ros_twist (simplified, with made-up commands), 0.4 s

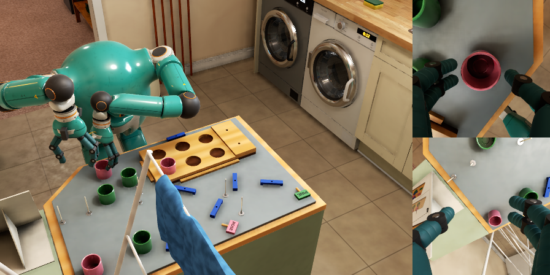R 594 -231 287, 3 -2 -100, 50 86 0, 70, tips 0 -44 146, 12 43 147, -12 43 147. L 386 -133 75, 10 -18 -98, -86 -51 1, 60, tips 0 39 145, 12 -38 146, -12 -38 146. Base. Camera 1627 -313 1120, -71 34 -62, 45 89 -2

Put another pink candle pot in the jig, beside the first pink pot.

right_twist: {linear: {x: 0.160, y: -0.043, z: -0.128}, angular: {x: -0.15, y: -0.25, z: 0.02}}
right_gripper: {position: 0.070}
right_thumb: {thumb_x: 0.000, thumb_y: 0.000, thumb_z: 0.000}
right_index: {index_x: 0.000, index_y: 0.000, index_z: 0.000}
right_middle: {middle_x: 0.000, middle_y: 0.000, middle_z: 0.000}
left_twist: {linear: {x: 0.000, y: -0.002, z: -0.050}, angular: {x: 0.00, y: 0.00, z: 0.00}}
left_gripper: {position: 0.046}
left_thumb: {thumb_x: 0.000, thumb_y: -0.008, thumb_z: 0.001}
left_index: {index_x: 0.000, index_y: 0.014, index_z: 0.000}
left_middle: {middle_x: 0.000, middle_y: 0.014, middle_z: 0.000}
cmd_vel: {linear: {x: 0.000, y: 0.000}, angular: {z: 0.000}}
